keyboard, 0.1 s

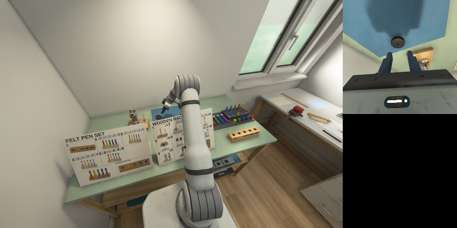R -73 645 741, -46 88 7, -14 0 -99, 36. Base. Camera 755, 0 68 73, 100 0 0

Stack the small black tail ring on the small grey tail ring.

> d25 f5 w6
